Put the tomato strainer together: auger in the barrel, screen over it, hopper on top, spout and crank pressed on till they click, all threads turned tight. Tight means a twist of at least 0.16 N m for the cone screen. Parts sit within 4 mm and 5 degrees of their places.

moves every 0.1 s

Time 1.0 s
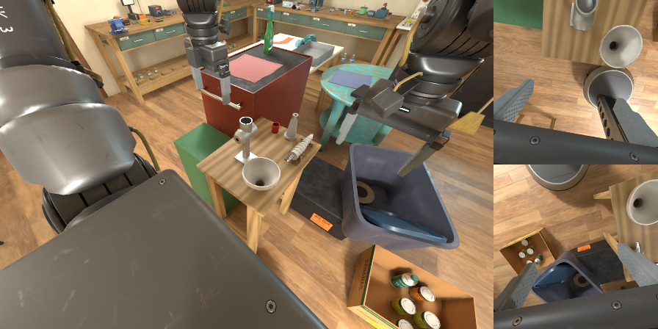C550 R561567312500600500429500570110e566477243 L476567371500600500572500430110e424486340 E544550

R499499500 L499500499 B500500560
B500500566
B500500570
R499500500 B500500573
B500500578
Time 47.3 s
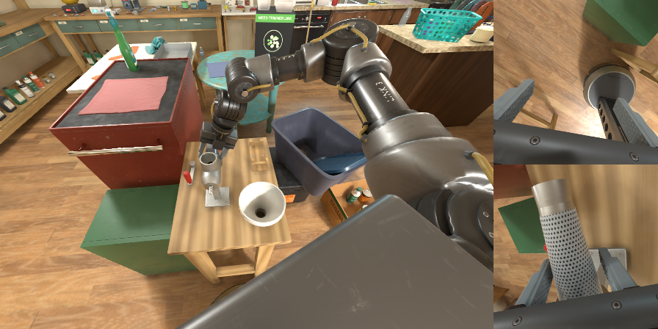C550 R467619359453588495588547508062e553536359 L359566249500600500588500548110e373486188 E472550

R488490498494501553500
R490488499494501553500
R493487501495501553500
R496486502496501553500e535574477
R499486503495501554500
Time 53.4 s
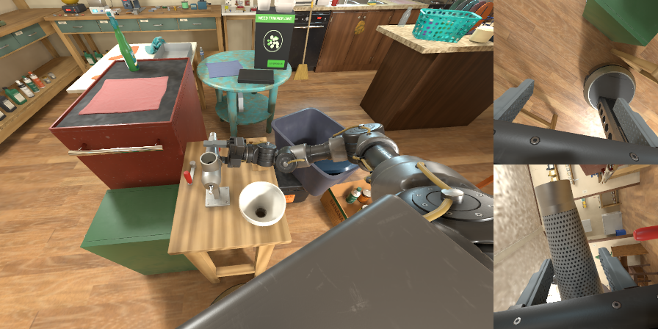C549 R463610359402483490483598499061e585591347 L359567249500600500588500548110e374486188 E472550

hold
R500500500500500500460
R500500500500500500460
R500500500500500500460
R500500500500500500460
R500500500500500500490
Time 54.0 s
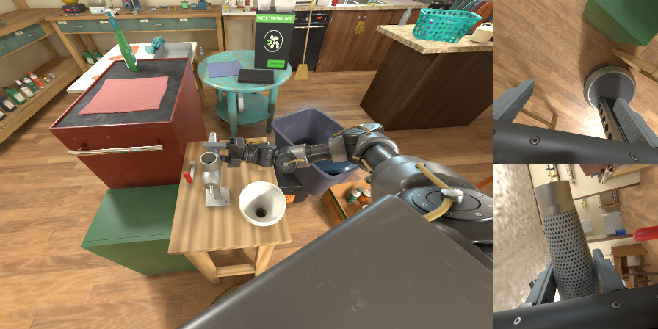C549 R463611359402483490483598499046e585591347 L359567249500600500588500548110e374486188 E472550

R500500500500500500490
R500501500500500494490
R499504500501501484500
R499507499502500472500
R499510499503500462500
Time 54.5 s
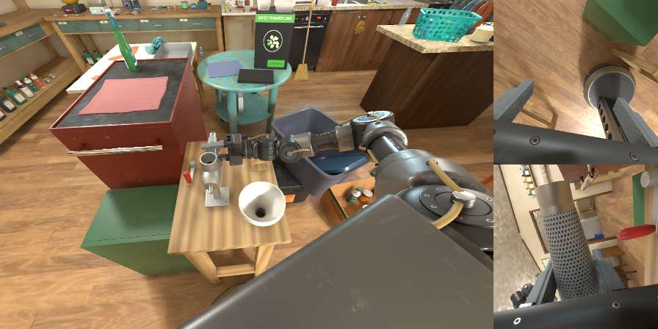C549 R462613359401508491508600501046e587583350 L358567249500600500588500548110e373486188 E472550

R501512498503499456500
R503512498503500454500e474432521
R505512499504499453500
R507511499504499452500
R508509499504500453500
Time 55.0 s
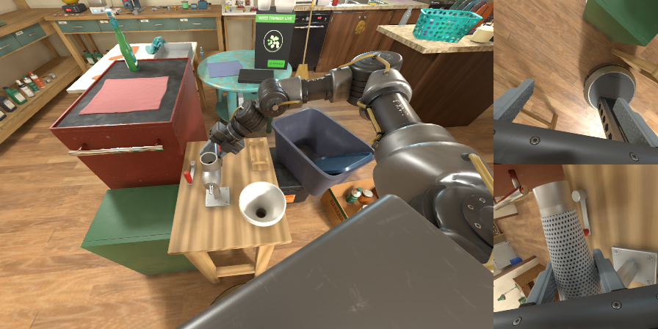C549 R466618359436576493576565507046e574550359 L359567249500600500588500548110e374486188 E472550

R509507500505500455500
R509505500505500459500
R508503500504500466500e423464488
R507502500502500472500e433474485
R506501500502500474500
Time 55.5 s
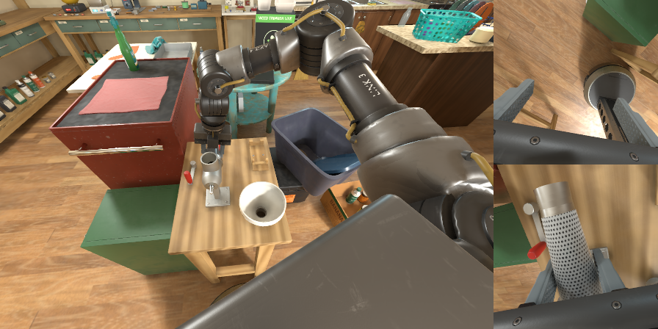C549 R470619359489599499599511509046e538529356 L359567249500600500588500548110e374486188 E472550

R507501499502500474500
R507501499502500474500
R505500498502500480500e449493476
R503501498501500488500
hold
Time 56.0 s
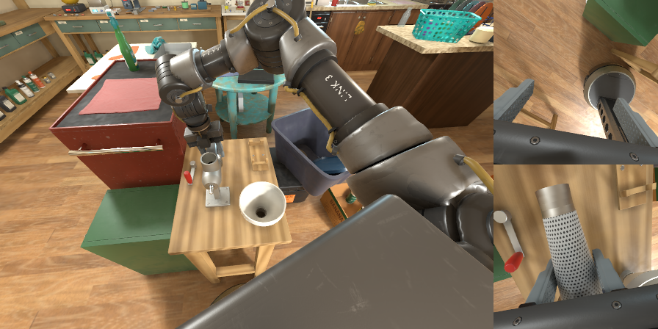C549 R472619360519598502598481509045e514525347 L359567249500600500588500548110e374486188 E472550

hold
hold
R501503498500500498517
hold
hold
hold
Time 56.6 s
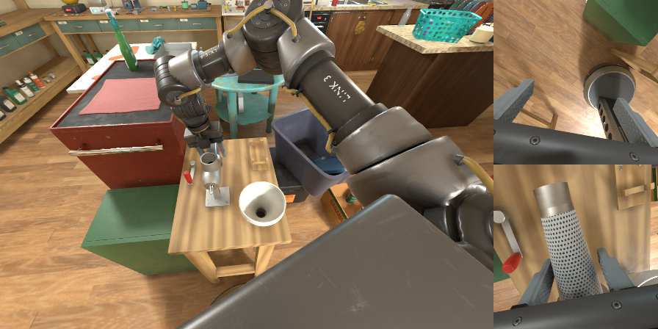C549 R472619359520598502598480509062e513525347 L359567249500600500588500548110e374486188 E472550

R499499499
R497488499e496489494
R495476499e495478489
R493463499500499500500e495470485
R493457498500496501500
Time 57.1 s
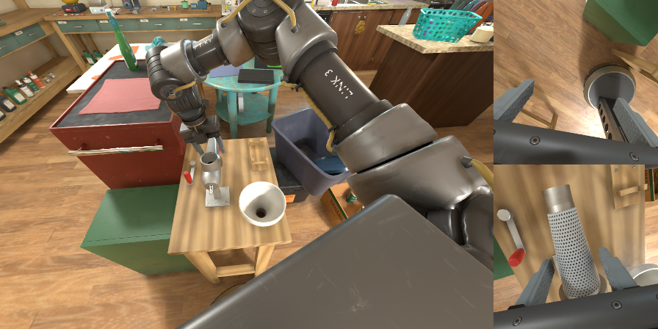C550 R471611359521598502597479509062e511518343 L359567249500600500588500548110e374486188 E472550

R498459497499488504500
R506469495499479507500
R515479494499468510500
R520485492499460512500
R522488491499456514500
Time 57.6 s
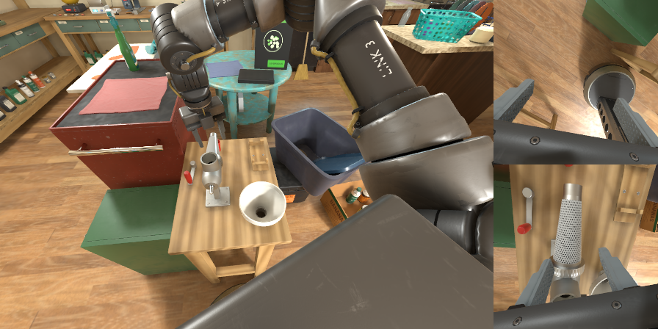C549 R474597357506600507587491548062e527505343 L359567249500600500588500548110e374486188 E472550

R522489489499455514500
R521490488498456514500
R521492486498456514500
R521496484498455514500
R520501481499455514500
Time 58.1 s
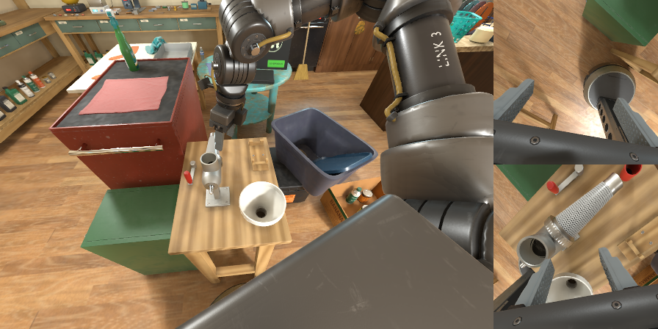C549 R484593350479598499531507595062e558505348 L359567249500600500588500548110e374486188 E472550

R519505478499455514500
R518508475499455514500
R518512473498455513500e534522504
R518514472498455514500e527521503
R518516471498455514500e521520503
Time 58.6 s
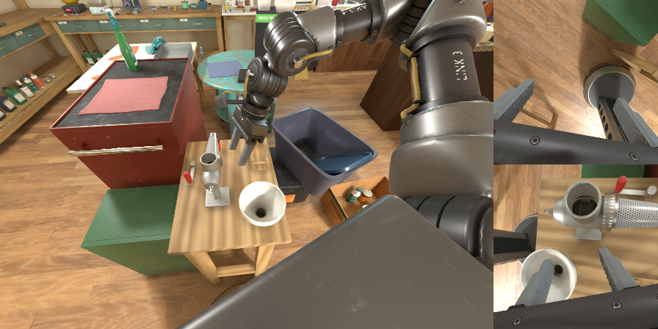C549 R493597338466591475454507589062e577515350 L359567249500600500588500548110e374486188 E472550

R517515473499458513500e514517503
R511510483499473509500
R505504493
R501500499500498500500
hold
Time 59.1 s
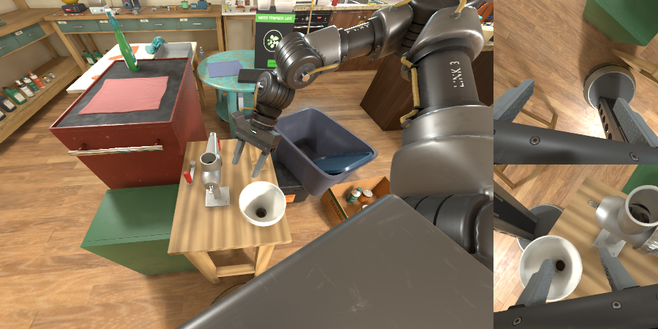C550 R498601331467586461423500564062e581519351 L359567249500600500588500548110e374486188 E472550

R500499500500500500500
R500506500500500500468
R500516500
R500529500
R500538501
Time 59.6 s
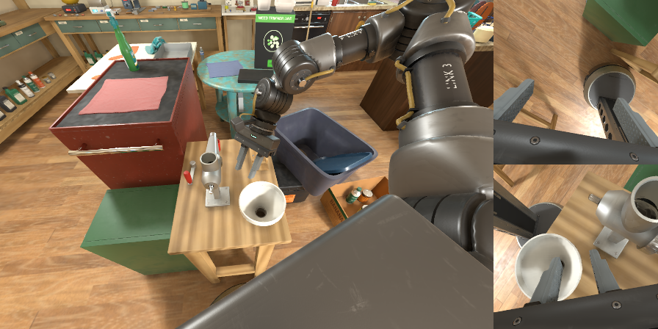C549 R498607331468587461423500564031e580523353 L359567249500600500588500548110e374486188 E472550

R501542501
R501540500e493530509
R501535500501500500500e495528508
R501531500
R501523500
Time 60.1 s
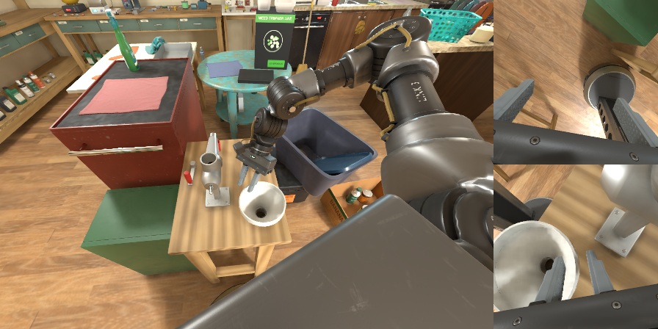C549 R498626331468587462423500564030e577536357 L359567249500600500588500548110e374486188 E472550

R500513499
R499503500500500500500
hold
hold
R500500500500500500470
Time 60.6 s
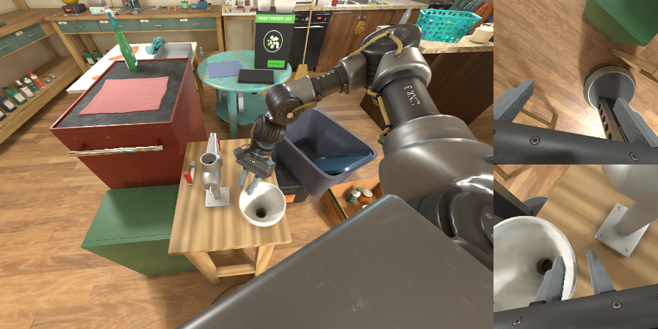C549 R498629331468587462423500564030e576538357 L359567249500600500588500548110e374487188 E472550

hold
hold
hold
hold
hold
R501498500
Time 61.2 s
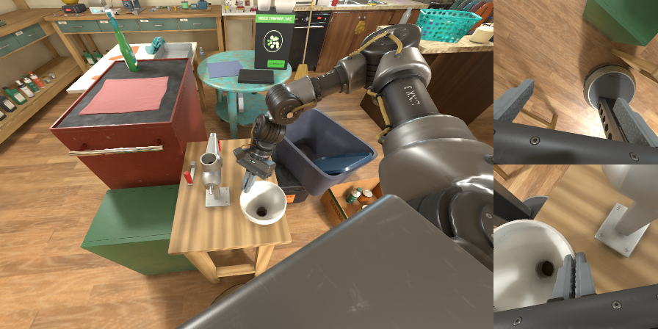C549 R498629331468587462423500564004e576538357 L359567249500600500588500548110e374487188 E472550

R500490500
R500480500
R498465500
R497452501
R492439503e504462489
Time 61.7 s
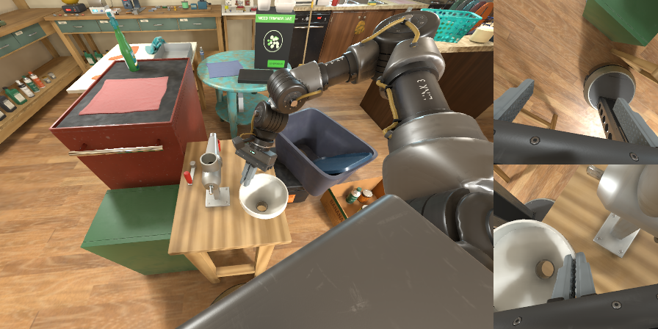C550 R498617331468587462423500564004e578531355 L359567249500600500588500548110e374486188 E472550

R490431504e503458487
R487425504e499456485
R486426505e497460485
R481433507e489464487
R476441510e482468489
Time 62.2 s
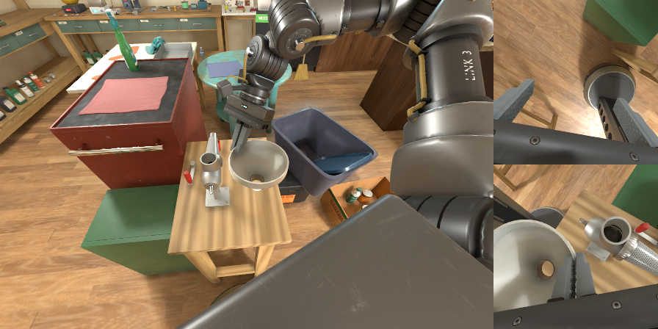C549 R491582334468587462423500564004e577511349 L359567249500600500588500548110e374486188 E472550

R468453513501499500500
R461466516
R452478520
R446489523
R446497523500501501500
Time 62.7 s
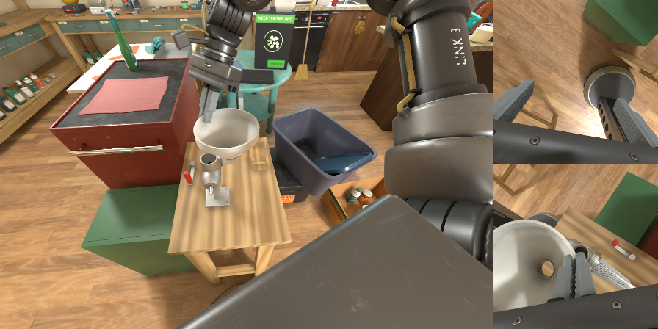C549 R471566342469587462422500563004e557502346 L359567249500600500588500548110e374486188 E472550

R452503520
R469509514
R486513507
R497511502
R501505501500500500500
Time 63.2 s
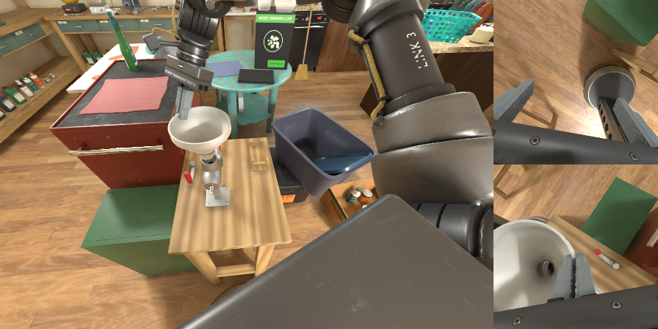C549 R458570348468587462423499564004e542504347 L359567249500600500588500548110e374486188 E472550

R501501500
hold
hold
hold
hold
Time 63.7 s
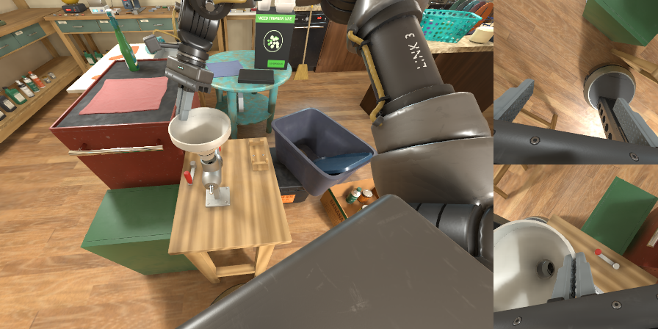C549 R458570348468587462423499563004e542504347 L359567249500600500588500548110e374486188 E472550

R501501501
R501503501500500499500
R501505501
R501506500
R501508500
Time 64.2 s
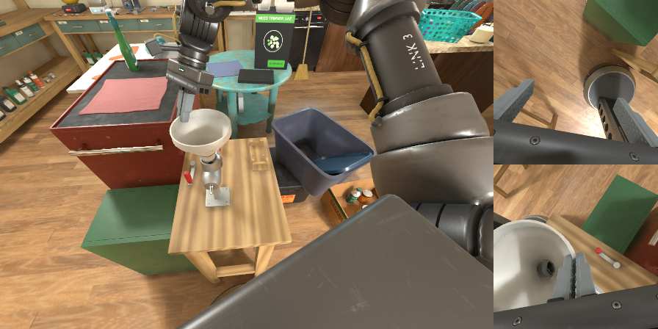C549 R458572348469587463423500563004e542505347 L359567249500600500588500548110e374486188 E472550

R501510499
R501512499
R501513499
R501513499
R500508500
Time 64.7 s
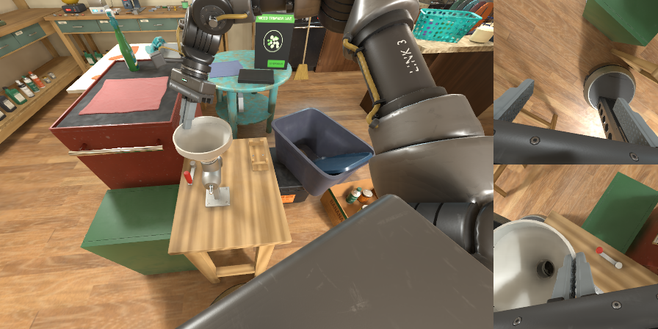C549 R458577348469587462423499563004e542508349 L359567249500600500588500548110e374486188 E472550

hold
R500500500
hold
hold
R501500500500500500526
hold
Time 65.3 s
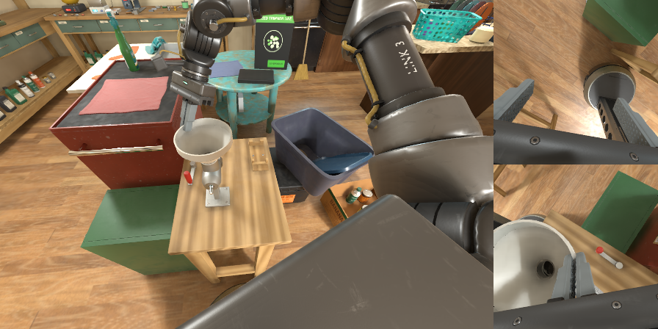C549 R458579348469587463423499563005e542509349 L359567249500600500588500548110e374486188 E472550

hold
R500500499
hold
hold
R500495500
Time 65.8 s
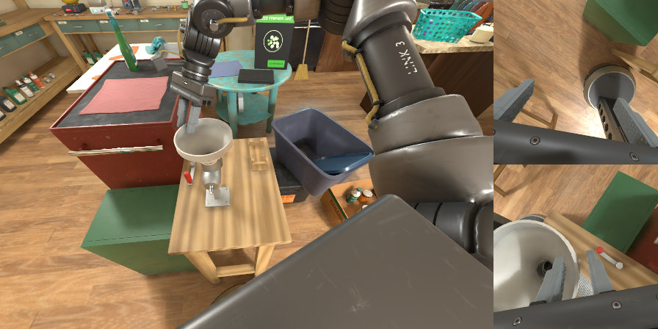C549 R458579348469587463423500563030e542509349 L359567249500600500588500548110e374486188 E472550

R500486500
R502478505500501501500
R505477513499502502500
R511483527498504503500
R517494543497506505500
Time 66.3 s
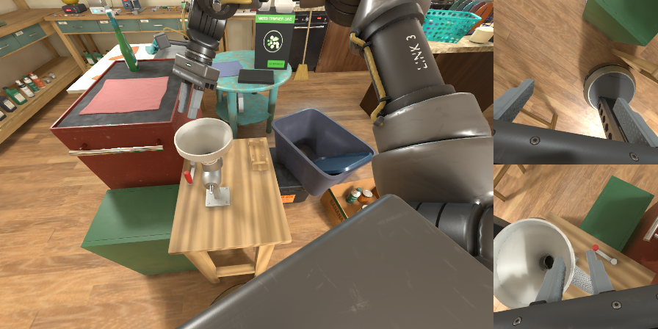C549 R461570355465586462425498566030e544505348 L359567249500600500588500548110e374486188 E472550

R521506553496509507500
R522517554495511508500
R521526552494512509500
R519534549494514510500
R518543547493516511500
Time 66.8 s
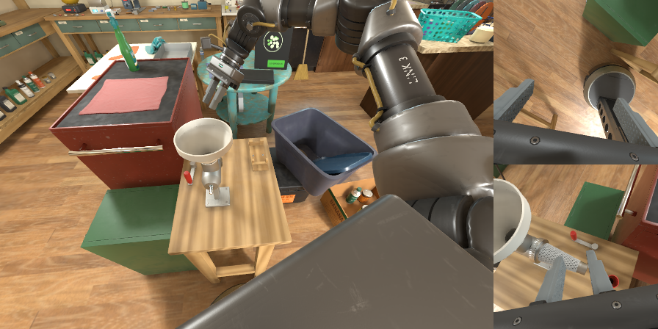C549 R471581380445576464440495580030e555518355 L359567249500600500588500548110e374486188 E472550

R517549544493517513500
R514552541493517513500
R511552537493517513500
R505551530493516512500
R500549523494515511500
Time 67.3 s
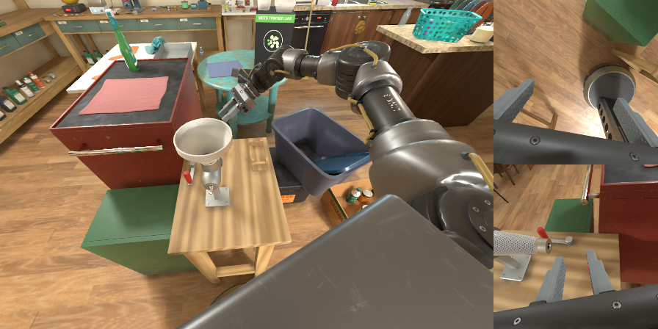C550 R476606398423558473465497594030e566546360 L359567249500600500588500548110e374486188 E472550

R495549517494514511500
R492550514494514511500
R493542511495512509500
R495522506
hold
